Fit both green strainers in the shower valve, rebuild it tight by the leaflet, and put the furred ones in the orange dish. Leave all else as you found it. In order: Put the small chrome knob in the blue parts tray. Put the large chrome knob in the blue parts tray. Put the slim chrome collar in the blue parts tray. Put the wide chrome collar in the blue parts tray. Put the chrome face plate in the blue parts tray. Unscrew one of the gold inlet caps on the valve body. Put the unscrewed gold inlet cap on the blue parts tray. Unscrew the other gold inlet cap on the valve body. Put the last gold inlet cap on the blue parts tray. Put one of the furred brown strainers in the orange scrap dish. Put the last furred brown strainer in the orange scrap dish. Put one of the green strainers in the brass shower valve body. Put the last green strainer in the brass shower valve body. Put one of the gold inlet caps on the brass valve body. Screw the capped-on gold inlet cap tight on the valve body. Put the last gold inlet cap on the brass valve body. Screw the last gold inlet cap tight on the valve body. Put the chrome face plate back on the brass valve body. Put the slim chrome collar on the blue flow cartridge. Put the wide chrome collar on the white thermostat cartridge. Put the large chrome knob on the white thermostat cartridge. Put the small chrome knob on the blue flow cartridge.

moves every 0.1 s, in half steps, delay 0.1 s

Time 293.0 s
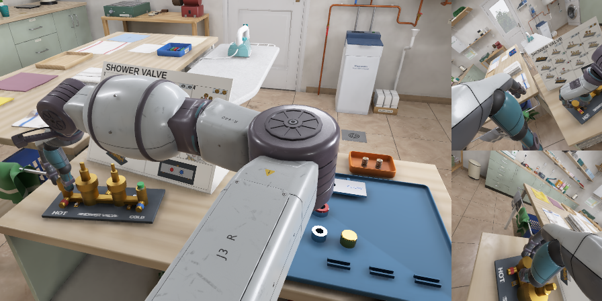C531 R399618416500600500431500572026t521534653i534580655m509581655e521559347 L358557413501600500478500403119t521514652i530370654m506370654e268566341

R499500498500530500500t504533488i497484494m499484493
R499500498500552500500t505538485i497481493m498482492e485492507
R499500498500572500500 Le499498498
R497498499502586499500t505537485i497480493m499481492
R497498499501596497500
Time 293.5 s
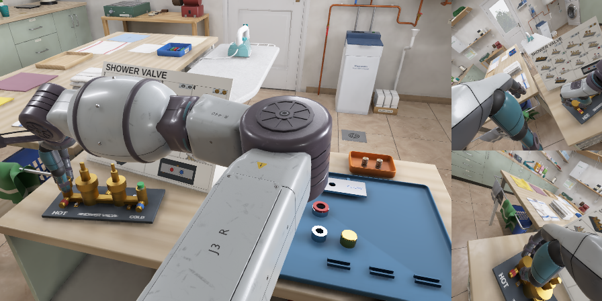C531 R399619416499600499468501595021t521537652i534579654m508578653e515554349 L359557413501600499478500403119t521514652i530370654m506370654e268566341

R497498499501602497500m500483493e407476533
R496498500501606497500e396476534
R496498500501590497500
R497498499501552497500
hold
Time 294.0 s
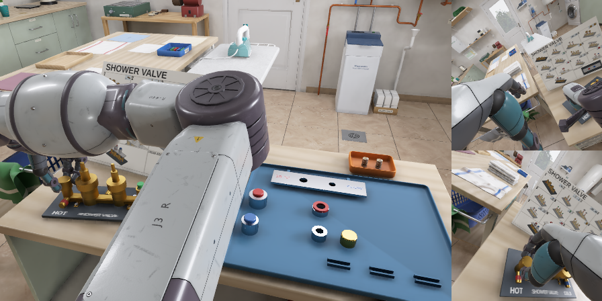C531 R398619416499600500549501587021t521537652i534579654m508578654e495551356 L358557413501600499478500403119t521514652i530370654m506370654e268566341

hold
hold
Rt504532488i497482494m500485494
Rt503526491i498486495m500488495
R498496501t504529489i497484494m500486494
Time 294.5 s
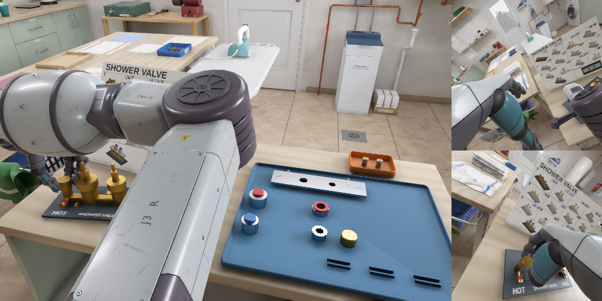C531 R398619416500600500552500586021t521537652i534579654m508578654e494551356 L358557413501600500478500403119t521514652i530370654m506370654e268566341

Rt504533487i497482494m500484493
Rt505537485i497480493m500482492
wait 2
Rt502523493i497488497m500489496
R498496501500498500500t500504499i499498499m500498499
R498496501500496500500t500499500i500501500m499500500
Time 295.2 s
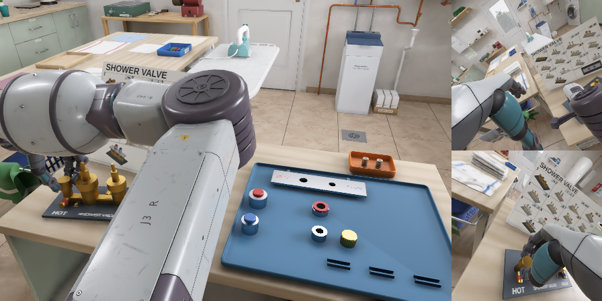C531 R399619416500600500552500586022t521537653i534579655m509579654e494551356 L358557413501600500478500403119t521514652i530370654m506370654e268566341

R498498501500494500500m500501500
R498498501500486500500i500501500
R498498501500470500500t500500499m500501500e530496491
R500500500500438500500t500498499i500503499m500502499
R502500499498410501500i500502500e589512472
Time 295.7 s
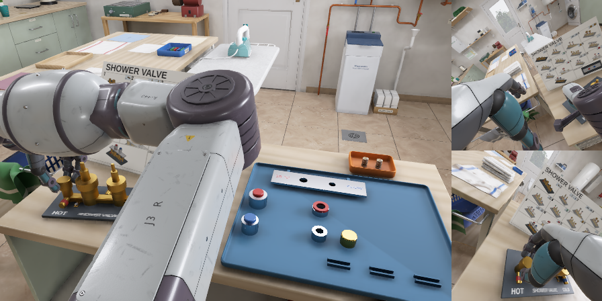C531 R398618416501600500536500593026t521534652i535581654m508581655e500551354 L358557413501600500478500403119t521514652i530370654m506370654e268566341

R504502500498398501500
R504500500499398503500e587520466 Le499500503
R503500501500408504500t501500501e569512470
R501498502500418504500i499500500
R501500502498426504500m501501501
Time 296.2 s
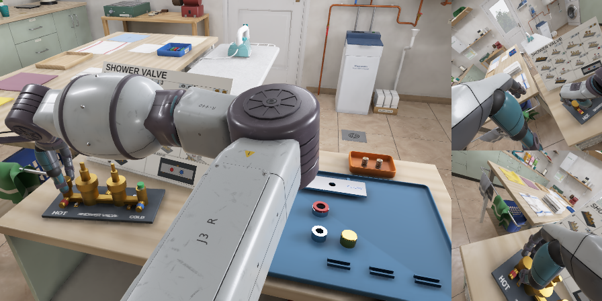C531 R398618416502600501453500588030t521532652i535583654m508583654e518555348 L359557413501600500478500403119t521514652i530370654m506370654e268566341

R502500503498452504500
R502500503499480503500
R499500498
hold
hold
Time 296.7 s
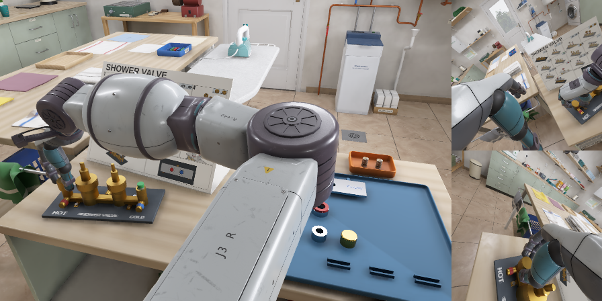C531 R399618416500600500430500571030t521533653i534583654m509584655e521559347 L358557413501600500478500403119t521514652i530370654m506370654e268566341

hold
R501502502
R503504501
hold
hold
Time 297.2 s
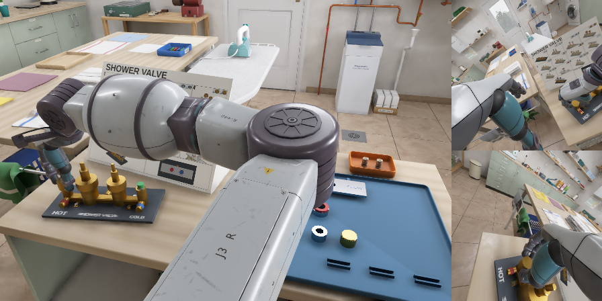C531 R399619416500600500430500571030t521533653i534583654m509584655e521560347 L358557413501600500478500403119t521514652i530370654m506370654e268566341

hold
Rt500502500i500498500m500497500
R499500498498502501500t500504500i500495500m500494500
R499500498498504501500
R500500500500508500500t500500501i499500500m500499499e497488499
R500500500500520500500t501513497i499494498m499493497e494476499
R499498498500534500500t503528491i498487496m499487494
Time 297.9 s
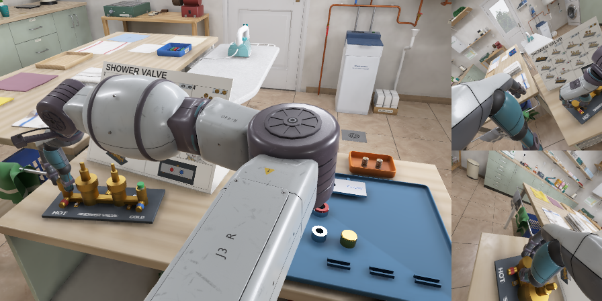C531 R399619416500600500433500574026t521534654i533580655m509580655e520557347 L358557413501600500478500403119t521514652i530370654m506370654e268566341

R499500498500554500500t505538484i498481493m499481492
R499498498502570499500t504533487i498483494m499483493
R497498499502578499500t505536485i497482493m499482492e451466517
R497498499501574497500
R498496501501548497500i497482494
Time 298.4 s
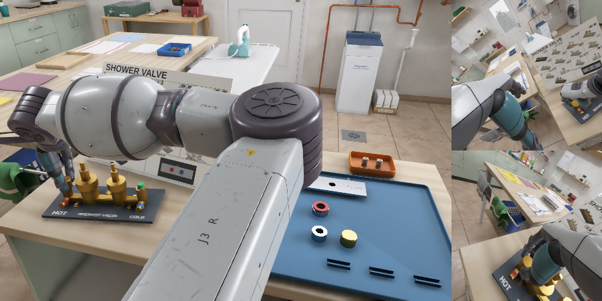C531 R399619416499600500483500598021t520538652i534579654m509579654e511551350 L358557413501600500478500403119t521514652i530370654m506370654e268566341

hold
hold
R500496500500500500500
hold
R500498500500504500500
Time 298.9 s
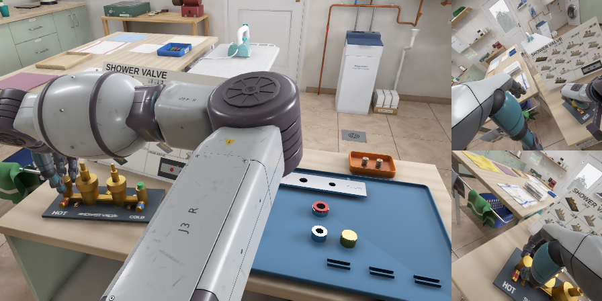C531 R399619416500600500497500600021t520538652i535578654m510579654e509550351 L358557413501600500478500403119t521514652i530370654m506370654e268566341

R498498501500524500500e475486506
R498498501500544500500
R498498501499556498500t507536485
R498496501501554497500e441484516
R500496500502536499500
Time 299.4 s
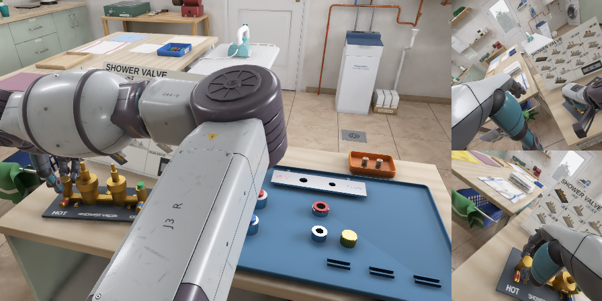C531 R398619416499600499528501596020t519538652i535578654m510579654e499547354 L358557413501600500478500403119t521514652i530370654m506370654e268566341

hold
hold
Rt509536485m498481492
hold
hold
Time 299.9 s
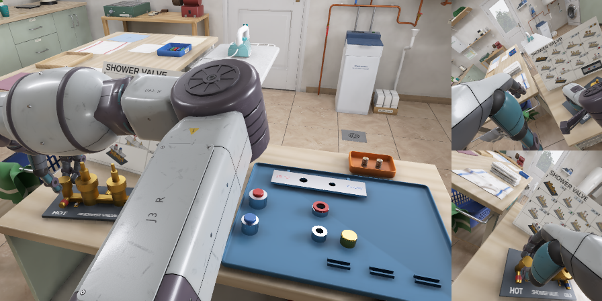C531 R398619416500600500537500593020t520538652i535578654m509579654e498547354 L358557413501600500478500403119t521514652i530370654m506370654e268566341

R500498500500518500500
R500498500500534500500
R498496501499526498500
R500496500499510498500
Rt511536485
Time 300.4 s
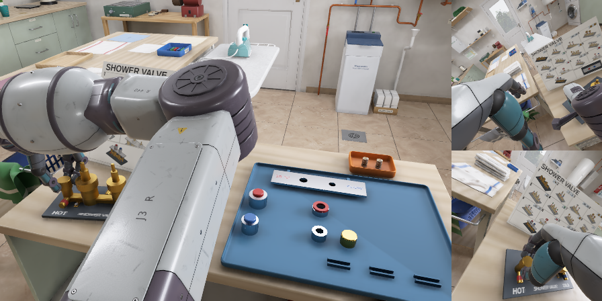C531 R398619416500600500551500586020t519538652i535578654m509579654e493547355 L358557413501600499478500403119t521514652i530370654m506370654e268566341

R502496499500502500500
R500498500
Rt507528490i497487495m499486494
R500496500500500500500t502510498i499495499m500495499
Rt500499500i500501500m500501500
R500498500500498500500
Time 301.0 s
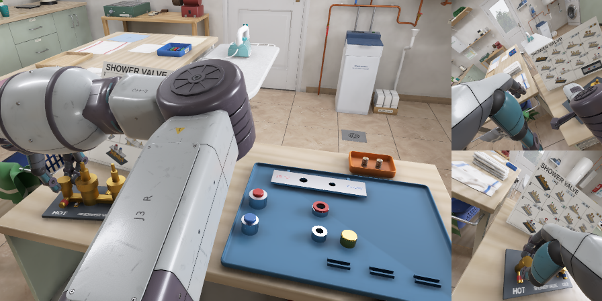C531 R398619416500600500551500586023t519536653i535579654m509580655e493547355 L358557413501600500478500403119t521514652i530370654m506370654e268566341

R500498500500494500500i500501500
R499500498500486500500t501500500i500501500m500501500e511494495
R500500500500472500500t501498500i500503500m500503500
R502500499498440501500t500497499i500503499m500503499e560506483
R502500499498410501500e590516473
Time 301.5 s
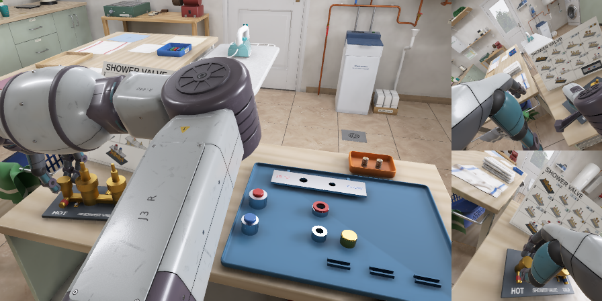C531 R398619416501600499529500596029t520533653i535582654m509584655e499547353 L358557413501600500478500403119t521514652i530370654m506370654e268566341

R504500500499398503500i500501500
R504502500499398503500t501500501m500499501e588524467
R504502502499408503500i499500501e567516471
R501498502500418504500m500499500
R500502500499426503500e538540490
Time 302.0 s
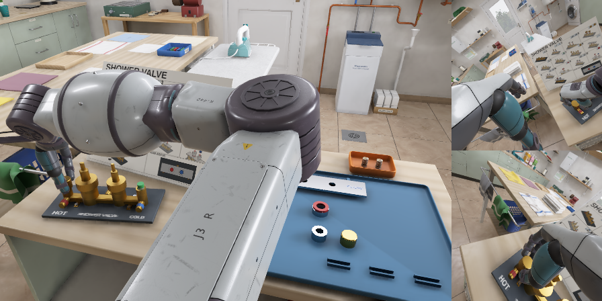C531 R399619416502600500453501588031t521532653i534583654m509583655e518552347 L359557413501600500478500403119t521514652i530370654m506370654e268566341

R501500502499450503500 Le499500498
hold
hold
hold
hold
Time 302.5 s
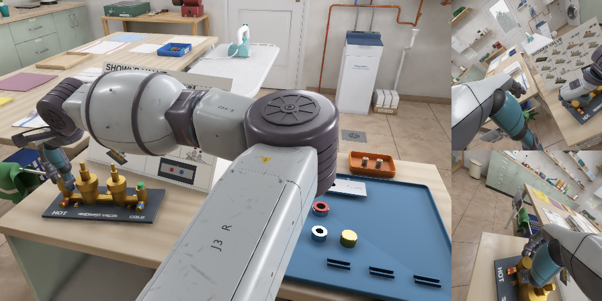C531 R399619416501600500430500571030t521532653i534583655m509583654e520555346 L358557412501600500478500403119t521514652i530370654m506370654e268566341

hold
Rt501503500i500497500m500498500
R502500499500502500500t501505500i500495500m500496500
R500500500500504500500i500495500m500496500
R500500500500508500500t500499500i500499500m500496500
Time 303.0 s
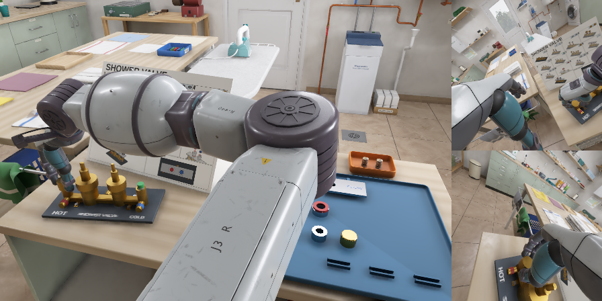C531 R399619416500600500431500572026t521535653i534581655m509581654e520555346 L358557413501600500478500403119t521514652i530370654m506370654e268566341

R500500500500520500500t501514497i498493498m500495498
R500500500500532500500t503529490i497486495m499488495
R500500500500544500500t505540484i497480493m499483492
R500498500500554500500
R501498502502558499500t508538484i497480493m499482492e468470509
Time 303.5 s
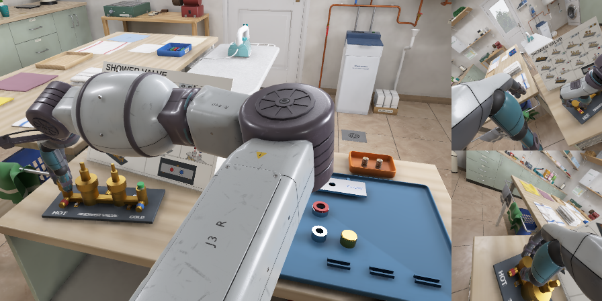C531 R399619416500600499452500588020t518538652i534578654m509580654e517551347 L358557413501600500478500403119t521514652i530370654m506370654e268566341

R501498502502554499500t511538484m498481491
R501498502502534499500
hold
R504498502499504498500
Rt515538485m500481492
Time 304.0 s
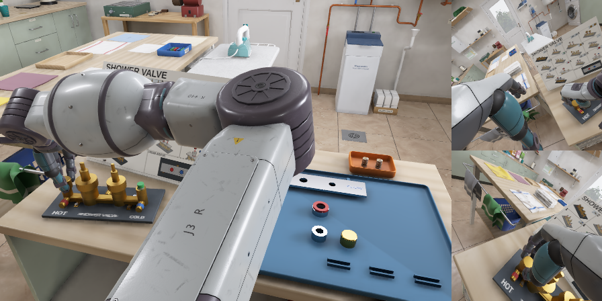C531 R398619416500600500480500598019t515538652i535576654m508580654e512548349 L358557413501600500478500403119t521514652i530370654m506370654e268566341

hold
Rt511529490i497486495m500485494
Rt504510497i499495498m499495498
R501498502t499500500i500501500m499500500
Rm500501500
Rt501500500i499501500m500501500
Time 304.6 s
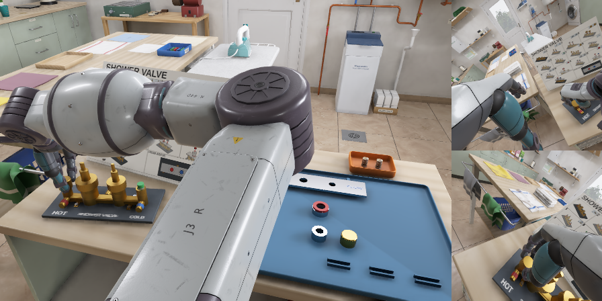C531 R398619416500600500481500598023t514536653i536578654m507581654e512548349 L358557413501600500478500403119t521514652i530370654m506370654e268566341

Rt501500500i499501500m500501500
Rt501498500i500503500m500503500
Rt503493500i499507500m500507500
Rt505492500i499509500m501507500
Rt505495500i499506500m501504500
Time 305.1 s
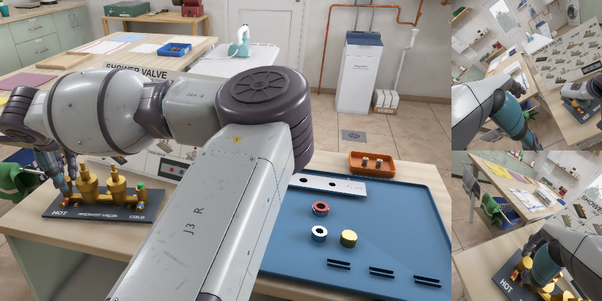C531 R399619416500600500481500598038t518529653i534587654m508588654e512548349 L358557413501600500478500403119t521514652i530370654m506370654e268566341

Rt503499500i499502500m501500500
Rt502501500i500499500
Ri500499500
R500498500
hold
R500496500
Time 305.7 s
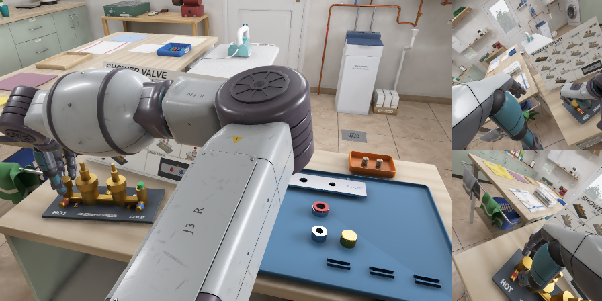C531 R399618416500600500481500598038t521529653i534587654m509587654e512548349 L358557413501600500478500403119t521514652i530370654m506370654e268566341

R500490500e501490497
R500468500e498476494
R500444500e501468490
R502420499e503462486
R508404497e509454480
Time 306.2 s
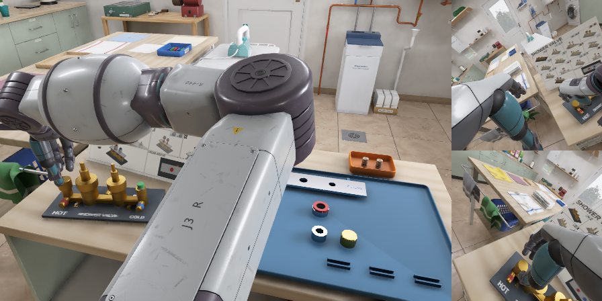C531 R399608416500600500481500598038t521529653i534587654m509587654e512542347 L358557413501600500478500403119t521514652i530370654m506370654e268566341

R541426490500504500500e531462471
R579462483500506500500e562482460
R605490478500508500500e583500452
R611496477500510500500e585506448
R610502475498510501500e585508443
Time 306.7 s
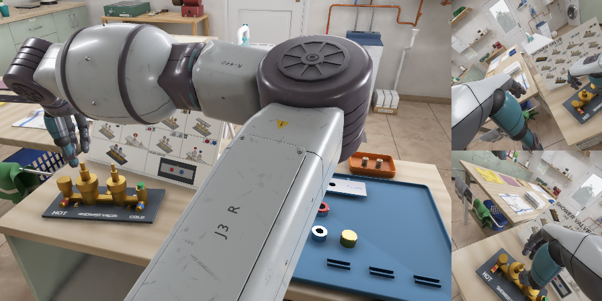C531 R418597412500600501487499599038t521529653i534587654m509587654e528537336 L359557413501600500478500403119t521514652i530370654m506370654e268566341

R608500476497510499500e580502439
R610502475497512499500e578506436
R609504473499512498500e575514435
R610508475499510498500e573516432
R610510475499510498500e569516430
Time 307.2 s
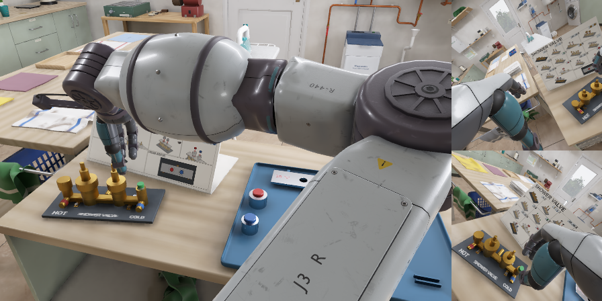C531 R447598406500600500496500600038t521529653i534587654m509587654e549540319 L358557413501600500478500403119t521514652i530370654m506370654e268566341

R610512475500512500500e565520427
R608512476500512500500e561524428
R608512476497510499500e559524425
R608512476497510499500e553522423
R610514475499512498500e549526424
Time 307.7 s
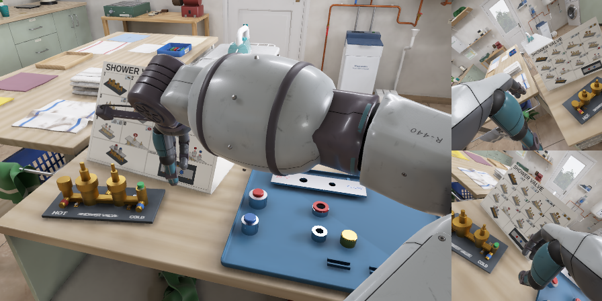C531 R479602399500600500507500600038t521529653i534587654m509587654e565546300 L358557413501600500478500403119t521514652i530370654m506370654e268566341

R610514475499512498500e546530423
R608514476500510500500e542530421
R608514476500510500500e538526419
R610514475499510498500e533528422
R609514473499512498500e528528425
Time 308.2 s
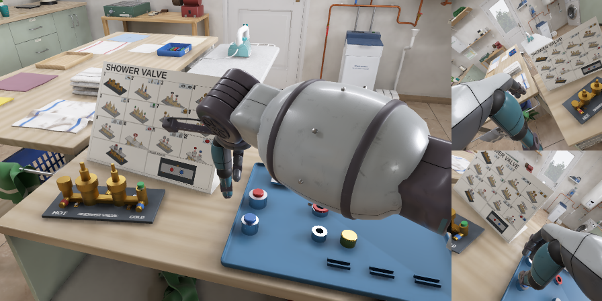C531 R505605394500600500516500599038t521529653i534587654m509587654e576554279 L358557413501600500478500403119t521514652i530370654m506370654e268566341

R608516476500512500500e525528424
R608512476500512500500e520526430
R610514475499510498500e518530432
R610514475499510498500e515528434
R610514475500512500500e511526439
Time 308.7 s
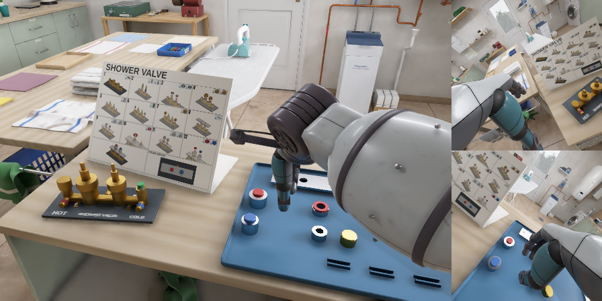C531 R536609387500600500527500596038t521529653i534587654m509587654e582562260 L358557413501600500478500403119t521514652i530370654m506370654e268566341

R607512474500512500500e509524440
R603512475500510500500e506522446
R593512478499510498500e504516455
R575510483501508497500
R553508490
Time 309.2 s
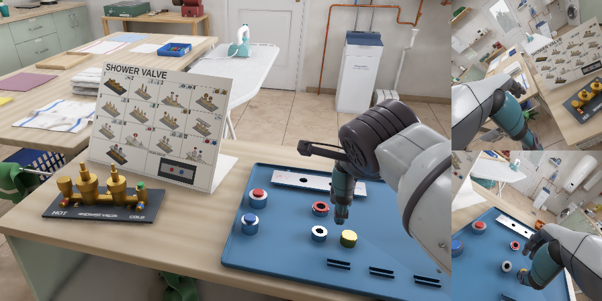C531 R559611382500600500534500594038t521529653i534587654m509587654e584567246 L358557413501600500478500403119t521514652i530370654m506370654e268566341

R527504494500502500500
hold
hold
hold
hold
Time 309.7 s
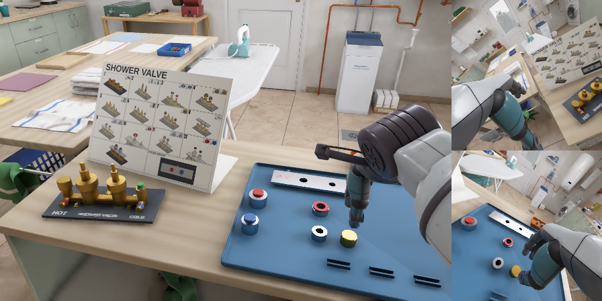C531 R562612381500600500535500594038t521529653i534587654m509587654e584568245 L358557413501600500478500403119t521514652i530370654m506370654e268566341

hold
R500498500
hold
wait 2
R500526500
R499554498
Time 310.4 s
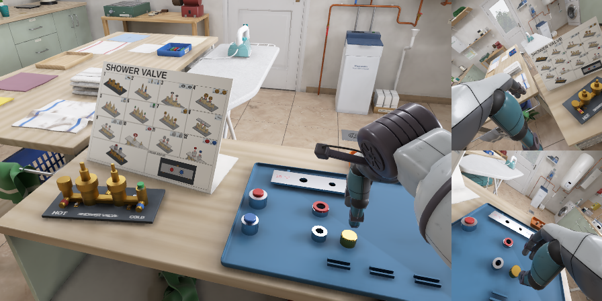C531 R562613381500600500535500594038t521529653i534587654m509587654e584568245 L358557413501600500478500403119t521514652i530370654m506370654e268566341

R501574497
R502574499
R500560500
R497538499
R499516498
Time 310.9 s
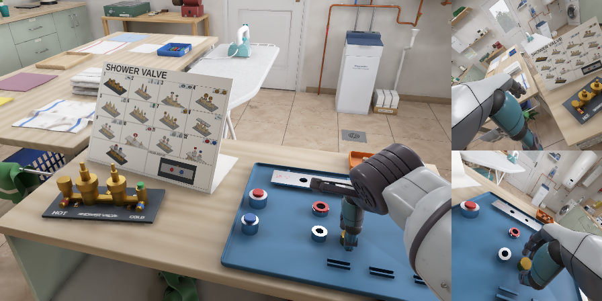C531 R562629381500600500535500594038t521529653i534587654m509587654e584571244 L358557413501600500478500403119t521514652i530370654m506370654e268566341

hold
R500500500
hold
Ri500499500m500499500
Rt500504500i500496500m500496500
hold
Ri500496500m500496500
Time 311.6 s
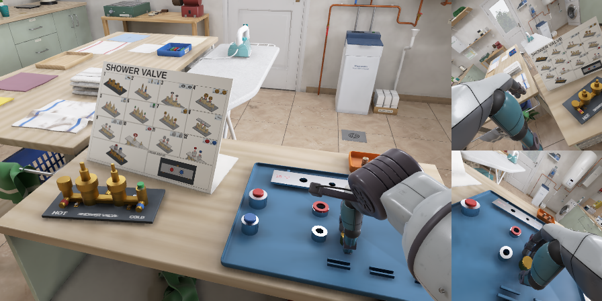C531 R562630381500600500535500594033t521531653i534584654m509585654e584572244 L358557413501600500478500403119t521514652i530370654m506370654e268566341

Rt500503500i500496500m500496500
Ri500496500m500496500
Rt500503500i500496500m500496500
Rt500503500i500498500m500499500
Rt501504499i499498499m500498499
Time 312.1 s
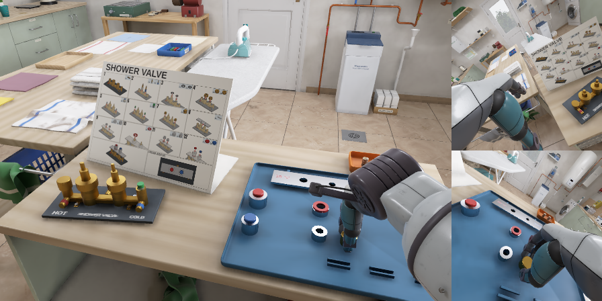C531 R562630381500600500535500594025t521534653i534579655m509580654e584572244 L358557413501600500478500403119t521514652i530370654m506370654e268566341

Rt502515496i499493498m500494497
Rt503525492i498488496m500488495
Rt503526491i498487496m499488495
Rt502526492i498486496m499487496
R500492500m499487495
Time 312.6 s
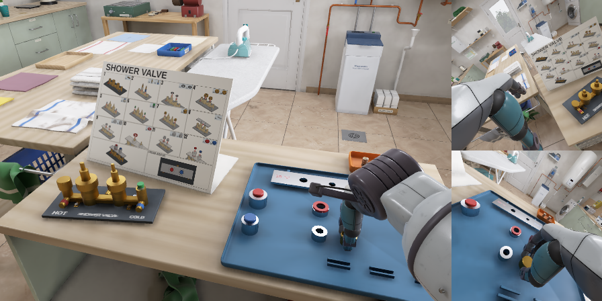C531 R562630381500600500535500594021t522537652i534579654m508579654e584572244 L358557413501600500478500403119t521514652i530370654m506370654e268566341

R500480500
R500464500
R500454500e497486502
R500466500
hold
